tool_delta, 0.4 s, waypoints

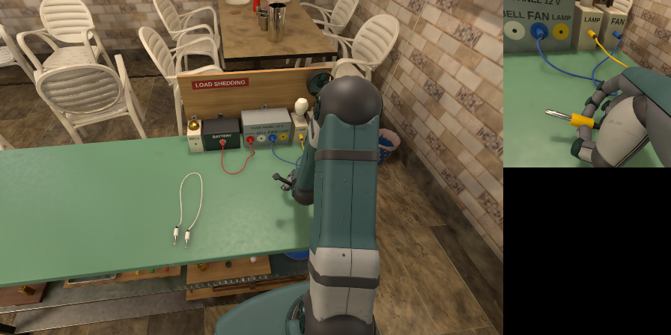R 130 747 579, -39 86 31, 59 -2 81, 1, tips 17 34 107, 21 56 108, 7 44 65. Base. Head -15 49. Camera 769, 0 75 66, 100 0 0

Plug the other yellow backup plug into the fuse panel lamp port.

R535537479511509537499t503505498i499494497m500501498 B500500500
